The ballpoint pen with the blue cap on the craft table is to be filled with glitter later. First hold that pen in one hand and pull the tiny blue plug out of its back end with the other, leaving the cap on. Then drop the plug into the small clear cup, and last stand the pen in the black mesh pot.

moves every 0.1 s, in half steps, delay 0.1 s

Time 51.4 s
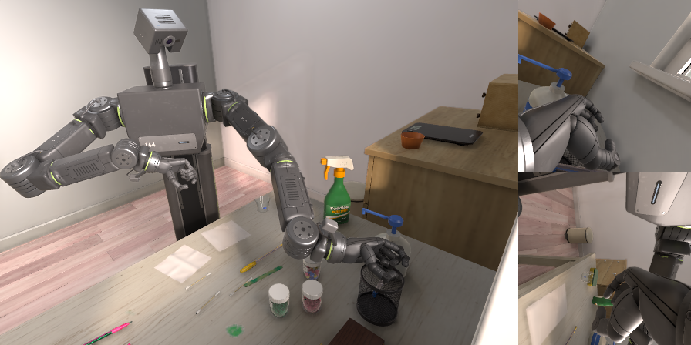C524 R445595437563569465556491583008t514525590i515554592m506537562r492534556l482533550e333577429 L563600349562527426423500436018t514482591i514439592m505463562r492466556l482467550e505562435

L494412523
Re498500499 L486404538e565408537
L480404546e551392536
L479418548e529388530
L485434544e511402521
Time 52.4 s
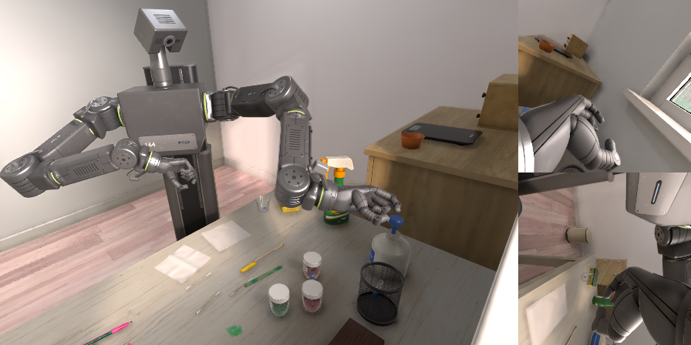C524 R445595437563569465556491583008t514525590i515554592m506537562r492534556l482533550e333577429 L560576359562527426423500436018t514482591i514439592m505463562r492466556l482467550e517534443

hold
hold
hold
hold
L498498501
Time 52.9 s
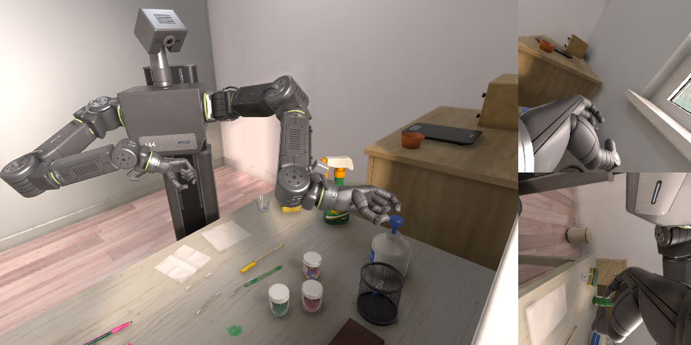C524 R445595437563569465556491583008t514525590i515554592m506537562r492534556l482533550e333577429 L560576359562527426423500436018t514482591i514439592m505463562r492466556l482467550e517534443

hold
hold
hold
hold
hold
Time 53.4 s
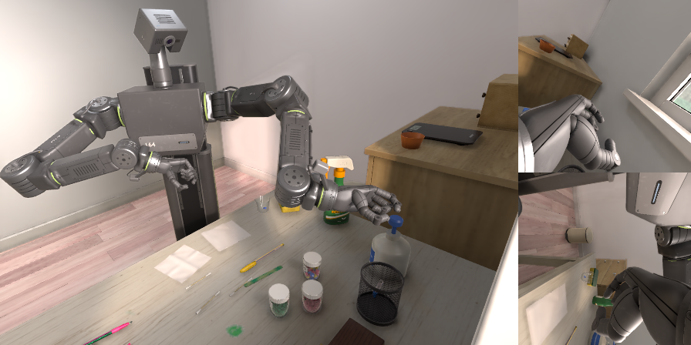C524 R445595437563569465556491583008t514525590i515554592m506537562r492534556l482533550e333577429 L560576359562527426423500436018t514482591i514439592m505463562r492466556l482467550e517534443

done
